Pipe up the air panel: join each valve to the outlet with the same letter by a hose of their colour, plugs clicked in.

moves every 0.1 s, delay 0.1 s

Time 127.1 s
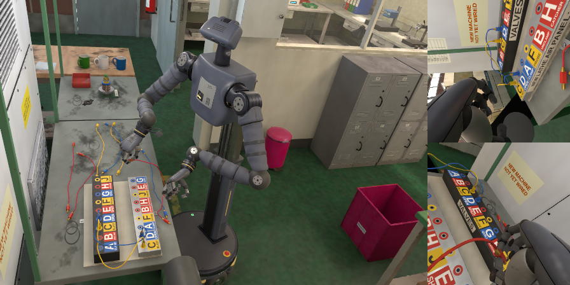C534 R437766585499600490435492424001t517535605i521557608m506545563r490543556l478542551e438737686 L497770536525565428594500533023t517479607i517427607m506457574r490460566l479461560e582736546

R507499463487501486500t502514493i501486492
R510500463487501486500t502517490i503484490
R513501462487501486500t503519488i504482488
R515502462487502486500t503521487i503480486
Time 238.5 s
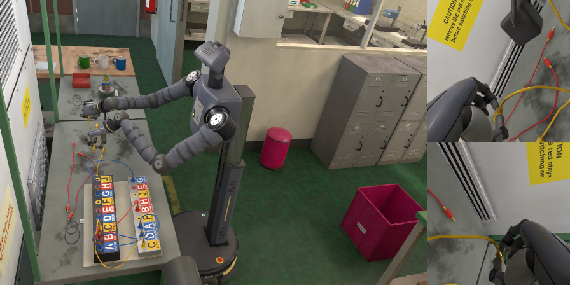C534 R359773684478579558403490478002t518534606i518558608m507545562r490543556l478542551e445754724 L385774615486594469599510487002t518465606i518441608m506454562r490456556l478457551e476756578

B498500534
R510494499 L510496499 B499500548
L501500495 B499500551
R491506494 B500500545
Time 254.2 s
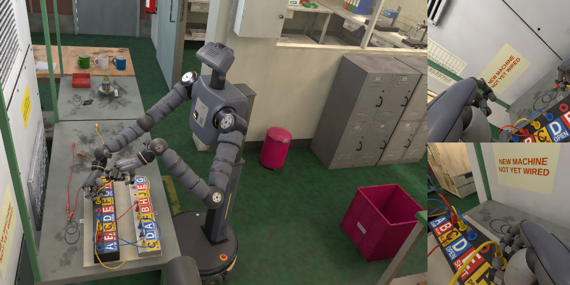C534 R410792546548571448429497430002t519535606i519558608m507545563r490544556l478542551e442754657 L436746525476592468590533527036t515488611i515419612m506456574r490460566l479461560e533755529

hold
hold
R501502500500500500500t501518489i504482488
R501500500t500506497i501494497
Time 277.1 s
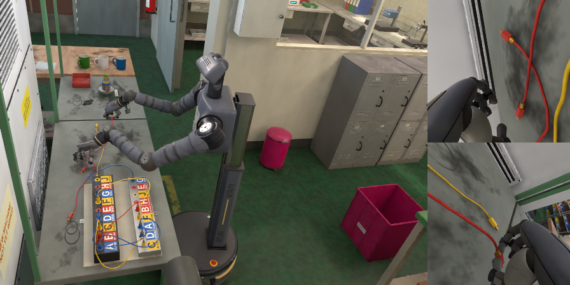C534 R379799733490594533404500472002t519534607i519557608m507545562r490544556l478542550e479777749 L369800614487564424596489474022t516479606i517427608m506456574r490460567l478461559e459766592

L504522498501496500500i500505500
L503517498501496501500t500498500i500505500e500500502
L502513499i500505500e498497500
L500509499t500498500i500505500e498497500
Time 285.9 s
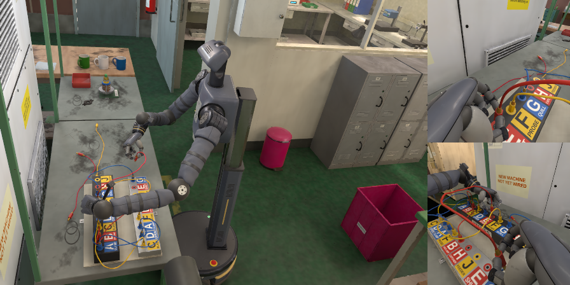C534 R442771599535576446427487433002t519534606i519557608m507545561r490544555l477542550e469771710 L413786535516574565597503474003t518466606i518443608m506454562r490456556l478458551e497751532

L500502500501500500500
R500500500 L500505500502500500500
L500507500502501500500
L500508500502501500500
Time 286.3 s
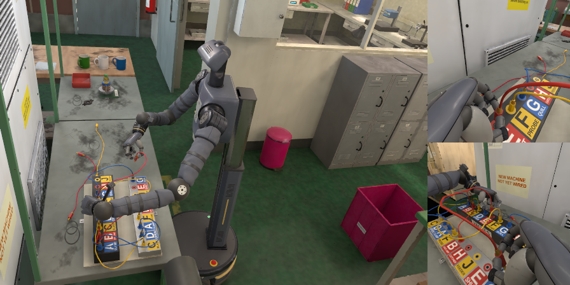C534 R441771599535576446427487433002t519534606i519557608m507545562r490543556l477542550e469771710 L413787535515573566597503474003t518466606i518443608m506454562r490456556l478458551e497752532

L500508501
L500507501
L500507500
L500507500
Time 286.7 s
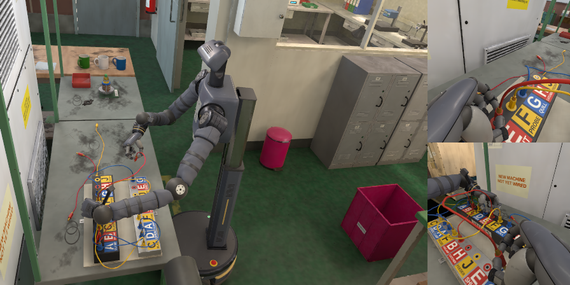C534 R441771599535576446427487433002t519534606i519557608m507545562r490543556l477542550e469771710 L413791535516572568596504473003t518466606i518443608m506454562r490456556l478458551e495752534

L500508500i502512493
L501510500t501486492i503514492
L501509500t500483491i503517490
R499500500500500499500 Lt501481489i504519488
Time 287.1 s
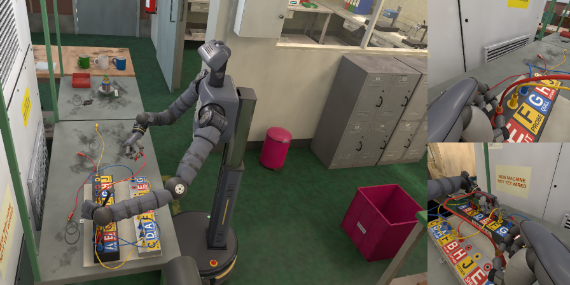C534 R442771599535576446427487433002t519534606i519557608m507545562r490543556l477542550e469771710 L413792535516572567596504473003t519466606i518443608m506454562r490456556l478458551e494752534

Lt502478486i505521485
Lt502476484i505523482
Lt502475484i505524482
hold
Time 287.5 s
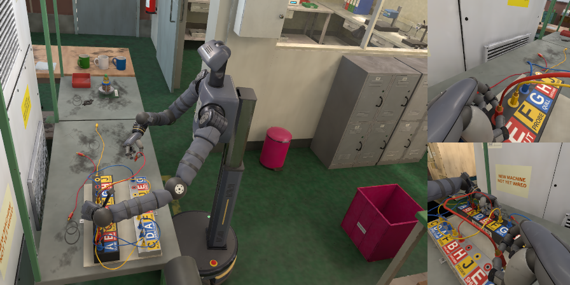C534 R441771599536576446426487433002t519534606i519557608m507545562r490543556l477542550e469771710 L413793535516572567596504473003t519466606i518443608m506454562r490456556l478458551e494752534

Rt498510495i502489493m500500501l501500501
hold
hold
hold
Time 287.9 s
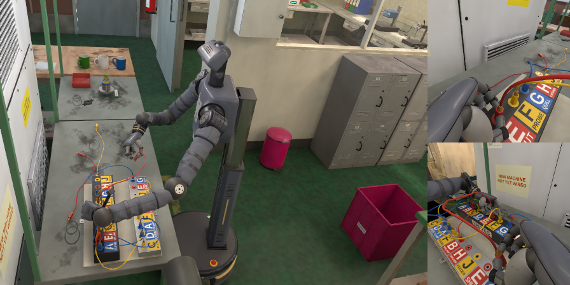C534 R441771599536576446426487433002t518534606i518557608m507545563r490543556l478542551e469771710 L413793535516572567596504473003t518466607i519443609m506454562r490456556l478458551e494752534

hold
hold
L501500501t503475483
L501499501t502480488i504518487m500501503r500501502l500501501
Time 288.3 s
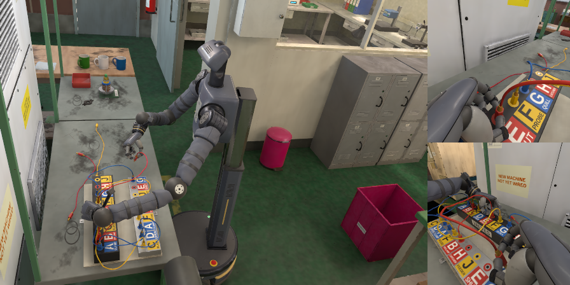C534 R441771599536576446426487433002t517534606i519557608m507545563r490543556l478542551e469771710 L413793535516572567596504473003t518466607i519443609m506454562r490456556l478458551e494752534

Lt500493496i501505495m500502507r500502506l501502505
L500499501500500501500t500502499i500495498m500503509l501503506
L500497500494500502500t500503500i500494499m500500504l501502506
L500495500488499503500t500504501i499494500m500500502r500500502
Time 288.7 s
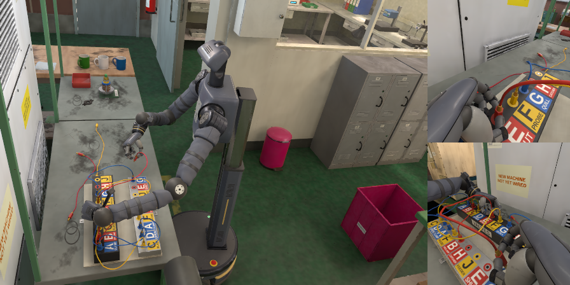C534 R441771599536576446426488433002t517534606i519557608m507545563r490543556l478542551e469771710 L413793535515573566596504473003t518467606i519440607m506457570r490458561l479461556e496753534

L500494500486499504500i499497500m500499504r500500502
L500494500485500504500t500501500i499500500m500500504r500500502l500500502
L500495500485500504500t500499499i500501500r500500502
R500500500 L500495500485500504500
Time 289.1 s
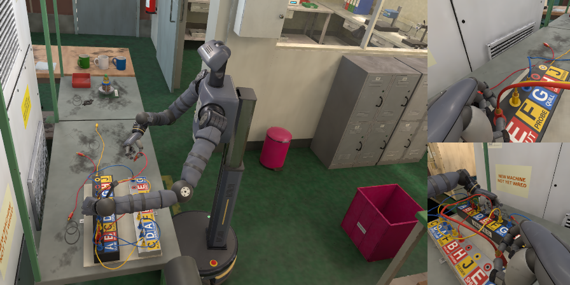C534 R441771599536576446426487433002t517534606i519557608m507545563r490543556l478542551e469771710 L413792534512585551596502473009t517470607i518436608m506457573r490458564l479461559e502753532

L501495500485500504500r500501501
L501495500485500504500
L500495500486499504500r500501501
L500496501487499504500
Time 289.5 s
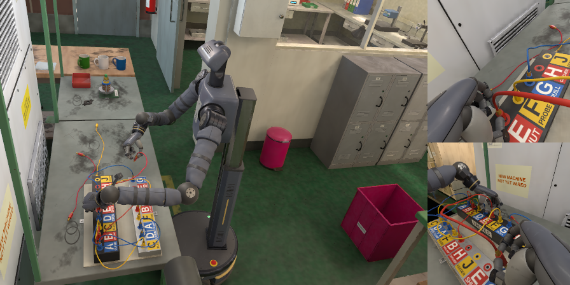C534 R441771599536576446426488433002t517534606i519557608m507545563r490543556l478542551e469771710 L413790534508595529596501473007t518469606i518437608m506457574r490459565l479461560e508752529

L500497501492500502500
hold
Rt501509496
L500501500500500500500
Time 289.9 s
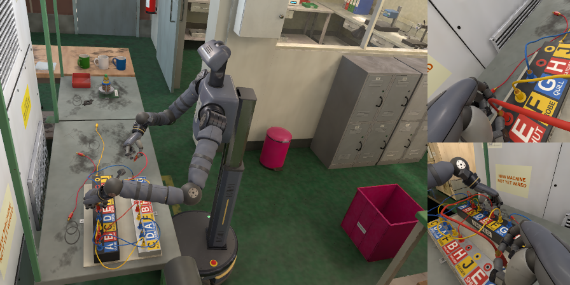C534 R441771599536576446426487433002t517534606i519557608m507545563r490543556l478542551e469771710 L412789533505598517596500474007t518469606i518437608m506457574r490460566l479461560e510751527

Lt500497500i500504500
Lt500496500i501505500
Li501505500
Lt500498500i501505500
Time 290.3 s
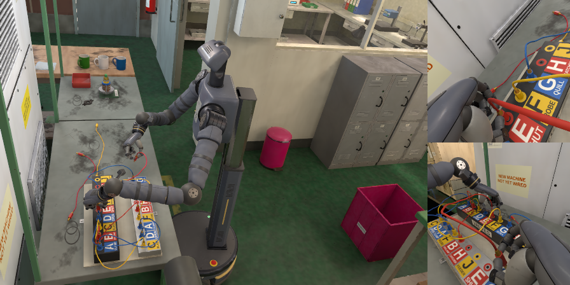C534 R441771599536576446426487433002t518534606i519557608m507545563r490543556l478542551e469771710 L412789533505598517596500474003t518466606i518440608m506457574r490460566l479461560e510752527

Lt500498500i500505500
Li500505500
Lt500502500i500501500
Lt501493495i502508494m500500499r500500499l500499498
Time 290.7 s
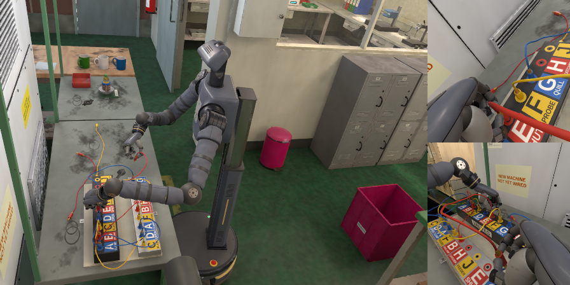C534 R441771599536576446426487433002t518534606i519557608m507545563r490543556l478542551e469771710 L412789533505598517596500474000t517464606i519445608m506457574r490460566l479461560e510752527

L500500500t503483489i504516488m500500497r500500497l501500497
Lt503476484i505522483l501500497
Lt503480487i504519486m500500497r500500497l501500497
Lt502483490i504515490m500500497r500500497
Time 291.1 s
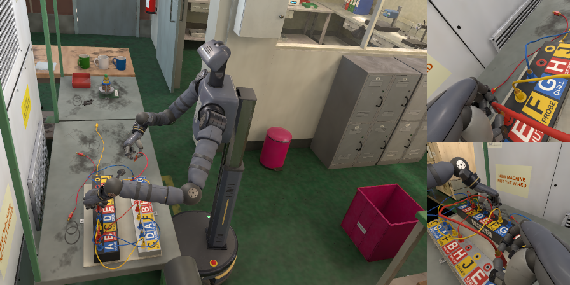C534 R441771599536576446426487433002t518534606i519557608m507545563r490543556l478542551e469771710 L412789533505598517596500474000t518464606i519446608m506457571r490460563l479461557e510751527

Lt501487493i502512493m500500497r500500497l500500498
L500501500m500500497r500500497l500500498
L500503500m500500497l500499498
L501507500t501486493i501513492m500500497r500499497l500499498
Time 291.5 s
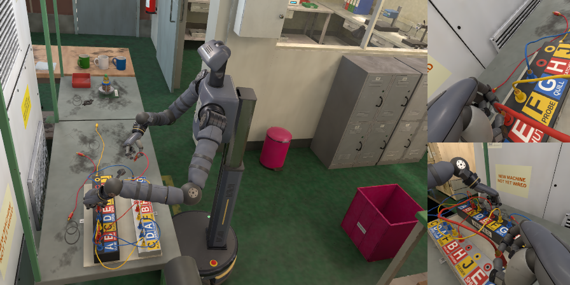C534 R441771599536576446426487433002t518534606i519557608m507545563r490543556l478542551e469771710 L412789533505598517596500474000t518464606i520446608m506456567r491460559l479461554e510751527

L501512499500500499500t502484491i502515490m500500497l500499498
L501515499500500498500t502482489i502517488
L501518499500501497500t503479487i504519486m500499498r499499499l500499499
L501518499t503477485i505521485
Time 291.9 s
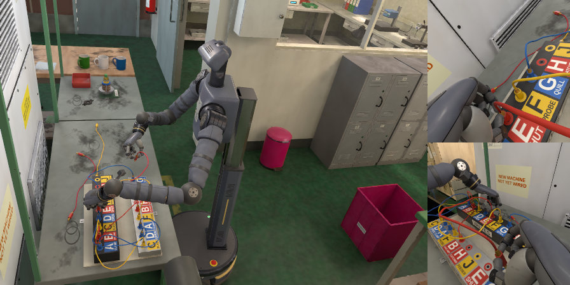C534 R442770599536576446426487433002t518534606i519557608m507545563r490543556l478542551e469771710 L412790533504598517596500474000t518464606i519446607m506456564r491459557l479459552e509752528

Lt503475483i505523483m500499499r499499499l500499499
Lr500499499
L503513500t504475484r500498499
hold
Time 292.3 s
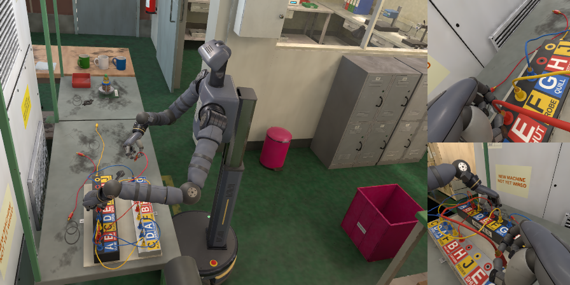C534 R442771599536576446426487433002t518534606i519557608m507545563r490543556l478542551e469771710 L412791533505598518596500473000t517464606i519446607m506455563r490458556l478458551e509752528

hold
R499514488501499498500 L503507501499500499500t503481489i504518488
R499527477502498496500 L502501502499500501500t501493497i501507497
R499535470502498495500 L502501501t500501500i500499500
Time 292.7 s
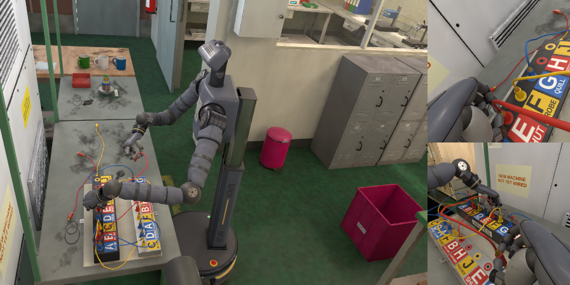C534 R442775596538576447427490433002t518534606i519557608m507545563r490543556l478542551e470771706 L412790533505598517596499473000t517464606i519446608m506455563r490457556l478458551e510752528

R500538469502498495500t501512495i503486490 L502500501t500503500i500498500
R501534474502498495500t501515493i503484488 L501499500t500504500i500496500
R501525481501499497500t502517491i504482486 L500495498t500506501i499496500
R500513490500500499500t502519489i504481484 L497478491t499511500i498487499m500501505r500501502l500502504
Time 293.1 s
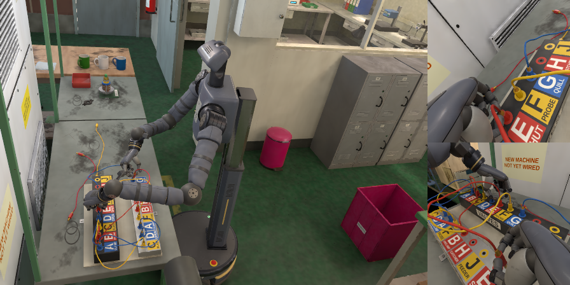C534 R443790584545574451429497430002t518534606i519557608m507545563r490543556l478542551e471772696 L412790533505598517596500473003t517467606i519443608m506455563r490457556l478458551e510752527

R500505497t502519490i504481485 L494461484500499502500t498517503i498480500m500501506r500502506l500501503
Rt501514493i503485488m500500499r500501499l500500499 L494451483500499505500t497516505i497480504m500500506r500501504l501502506
Rt501509496i503488492m500500498 L495448485499499507500t499510504m500500506r500502506l501500503
Rm500500499 L493446489499498511500m500500505l500500503
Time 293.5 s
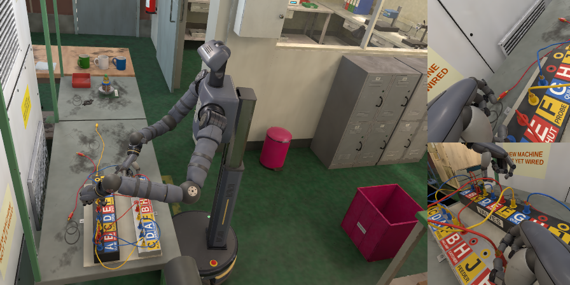C534 R443792582546574451429498430002t518534606i519557608m507545562r490544555l478542550e471772695 L410773526499599516597505474032t515485610i516421611m506456569r490458561l478460556e508745523

Ri503489492 L491447496500497514500l500500502
L485453509499496515500m500500502r500500502
L479462523497495515500r500500502
L476476537495494513500l501500501
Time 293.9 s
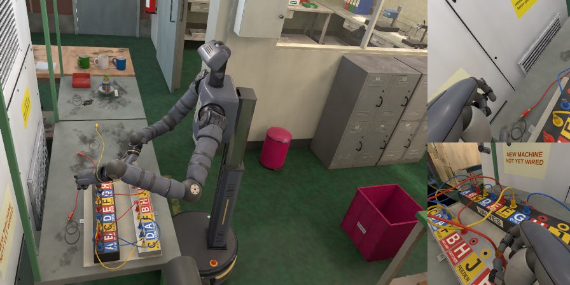C534 R443792582546574451429498430002t518534606i519557607m507545562r490544555l478542550e471772695 L405753525481597514595521478035t515487611i515418612m506456574r490460565l478460558e509742522

L475488546493493511500
L479496552492492508500
L486499554492492505500l500501501
L493500555491492503500
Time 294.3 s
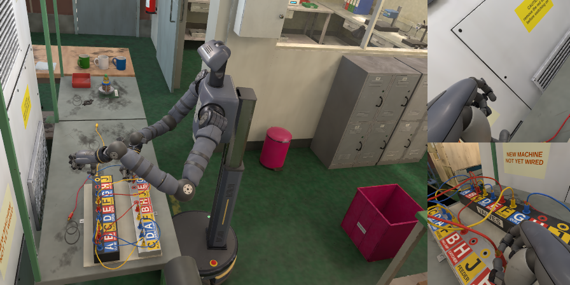C534 R443792582546574451429498430002t518534606i519557607m507545562r490544555l478542550e471772695 L394746543466594500593534485035t515487611i515418612m506456574r490460566l479460559e502747527

L498499555491492501500
L503499552491493500500
L506499545492494499500
L505499527495496499500
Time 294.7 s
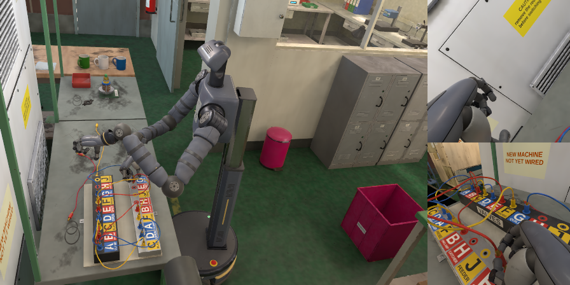C534 R443792582546574451429498430002t518534606i519557607m507545562r490544555l478542550e471772695 L391746566465592484594534491035t515487611i515418612m506456574r490460566l479461560e489752537

hold
hold
hold
hold
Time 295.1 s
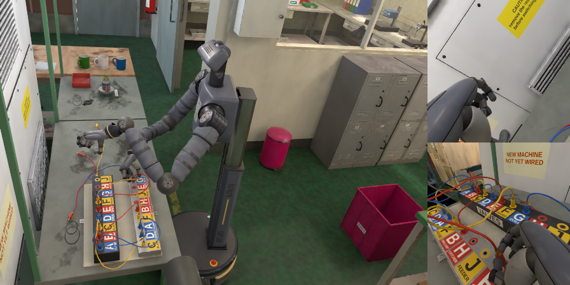C534 R443792582546574451429498430002t518534606i519557607m507545562r490544555l478542550e471772695 L392746573466592479594533493035t515487611i515418612m506456574r490460566l479461560e485753541

hold
L500500502
R501499501 L500501501
hold
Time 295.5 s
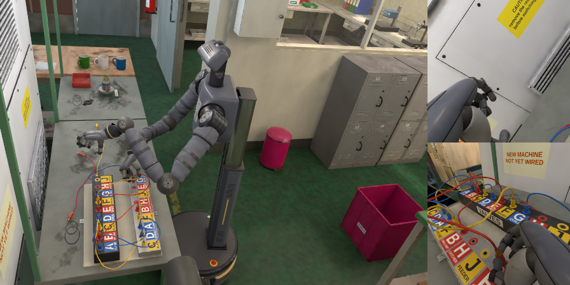C534 R443792582546574451429498430002t518534606i519557607m507545562r490544555l478542550e471772695 L392746573467592479594533493035t515487611i515418612m506456574r490460566l479461560e485753541

hold
hold
R501503499499500499500 L500500501
R502506497497500499500
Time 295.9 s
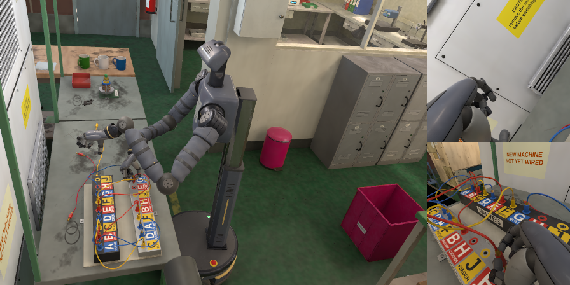C534 R443792582546574451429498430002t518534606i519557607m507545562r490544555l478542550e472772695 L392746573467592479594533493035t515487611i515418612m506456574r490460566l479461560e485753541

R503507496496500499500
R503507497497500499500
R502507498498500499500
R501507499
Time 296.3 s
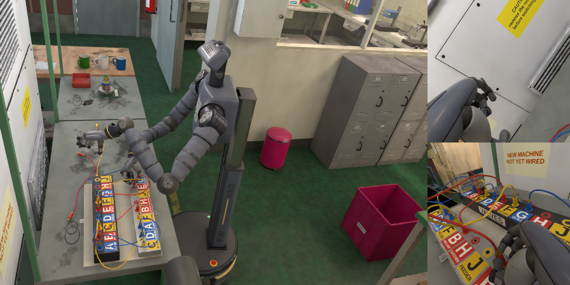C534 R444795581547571448429496430002t518534606i519557607m507545562r490544555l478542550e473773695 L392746573467592479594533493035t515487611i515418612m506456574r490460566l479461560e485753541

R500506500
R500505500
R499505503t500512495i503486490m500500501r500499501l501500501
R497505505t500514494i504484489
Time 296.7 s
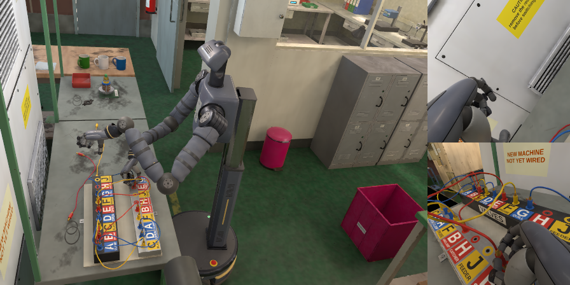C534 R444797581547570447429495430002t519534606i519557607m507545562r490544555l478542550e474773695 L392746573467592479594533493035t515487611i515418612m506456574r490460566l479461560e485753541

R497507505t500517491i504482487
R498509504501500500500t501520489i505481485
Rt501522487i505479483
R499505503t501523486i505478482
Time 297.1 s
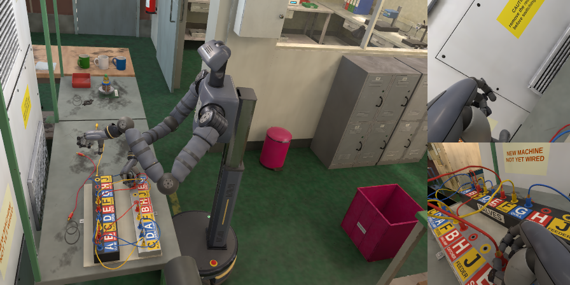C534 R443798582547570447429495430002t519534607i519557607m507545562r490543556l478542551e474773695 L392746573467592479594533493035t515487611i515418612m506456574r490460566l479461560e485753541

hold
hold
hold
hold
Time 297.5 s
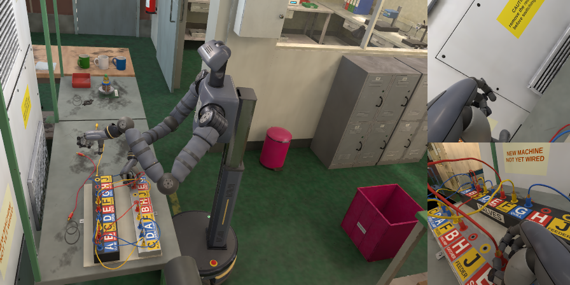C534 R443798582547570447429495430002t520534607i519557607m507545562r490543556l478542551e474773695 L392746573467592479594533493035t515487611i515418612m506456574r490460566l479461560e485753541

hold
R500502502t500514492i503485490
R500500502t500503499i501497499
Rt500499500i500501500
R500500502501500501500t500497500i500502500
R500498501505500504500t500496500i499503499
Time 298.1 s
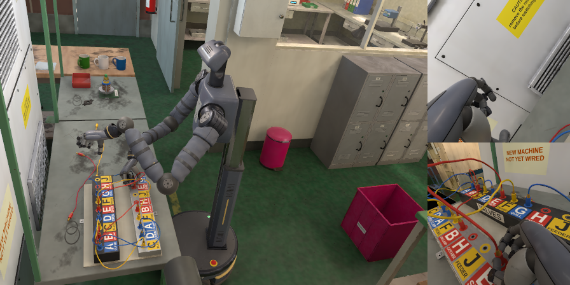C534 R443798582547571447429496430003t520533607i519558608m507545562r490543556l478542551e474773696 L392746573467592479594533493035t515487611i515418612m506456574r490460566l479461560e485753541

R500495500510500507500i500502500
R500494499512500509500t500499500i500503500
R500494500512500509500t499501500m500499505r500500503l500499501e486490496
R500494500513501509500m500499506r500499504l501498505e480485498
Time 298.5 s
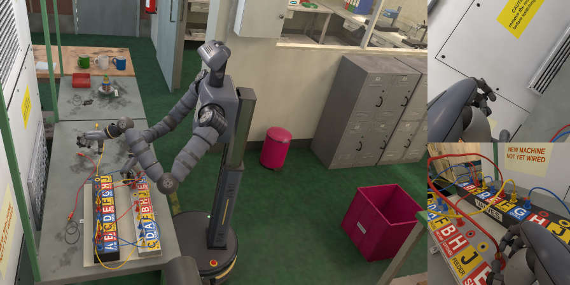C534 R443797583540581457429497429008t520530607i519561607m507545562r490543556l478542551e472772694 L392746573467592479594533493035t515487611i515418612m506456574r490460566l479461560e485753541

R500495500513501509500t498501500i499501501m500500506r500498507l500498504e478483496
R500495500512500509500m499500506l500498506e478482494
R500495500512500508500m499499505r499500503e480481493
R500497500507500505500m500499504r500500502l501500503e488487495
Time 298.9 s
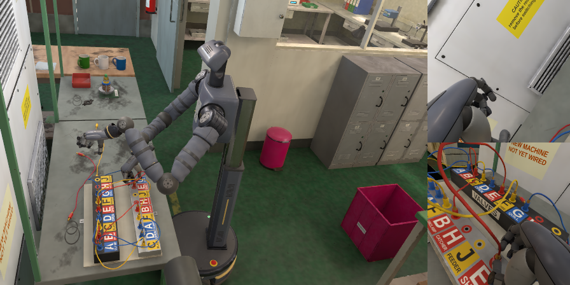C534 R442796583527592472429499430008t518531607i518563608m506544570r490541563l478540556e463765692 L392746573467592479594533493035t515487611i515418612m506456574r490460566l479461560e485753541

Rl501500502
Rm500500501
R500500501500500500500r500499501
Rt500504500i500495500
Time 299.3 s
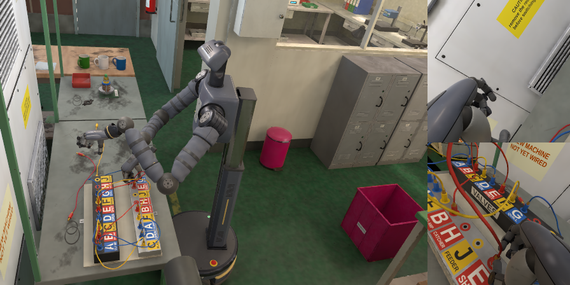C534 R442795583522595478429500430007t517531607i518563608m506543574r490541565l479539559e460762691 L392746573467592479594533493035t515487611i515418612m506456574r490460566l479461560e485753541

Rt500505500i501494500
Ri501494500
Ri501494500
Ri500494499
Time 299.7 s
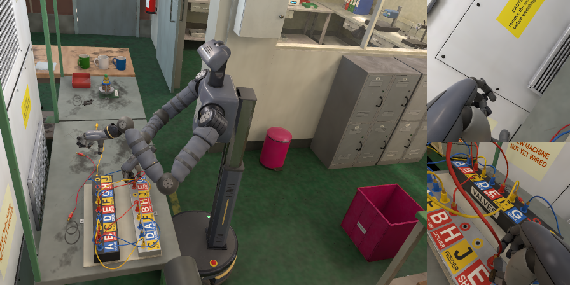C534 R442795583522595478429500430000t517535607i519558609m506543574r490540566l479539560e460762691 L392746573467592479594533493035t515487611i515418612m506456574r490460566l479461560e485753541

Rt500502500i500495499
Rt501503497i501495496
Rt502513492i503487491m500500497r500500498l500500498
Rt503521485i505480484r500500497
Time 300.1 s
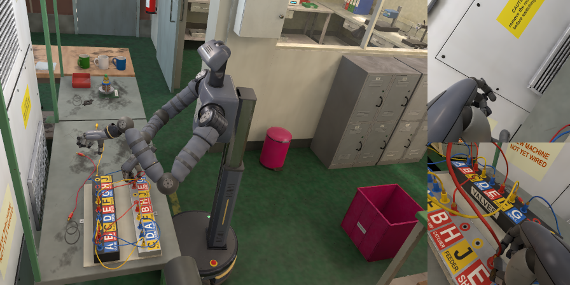C534 R442795583522595478429500430000t517535607i519554609m506543574r490540566l479539560e460762691 L392746573467592479594533493035t515487611i515418612m506456574r490460566l479461560e485753541

Rt503523484i505479483m500500497r500500497l501500497
Rt504524483i506477482m500500497r500500497
Rm500500497r500500497l501501497
Rt504525482i506476481m500500497r500500497
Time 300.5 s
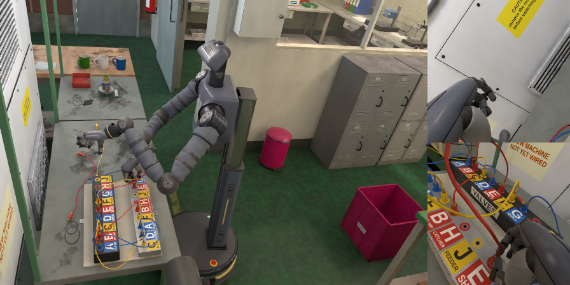C534 R442795583522595478429500430000t518535607i519554609m506543569r490540562l479539556e460762691 L392746573467592479594533493035t515487611i515418612m506456574r490460566l479461560e485753541

R500502500i506476480m500500497r500500497l500500498e497498500
R500503500501500500500t503526481m500500497r500501497l500500498e494495501
R500506501504500502500e491490499
R500510502507500504500m500501497l500501498e488486497
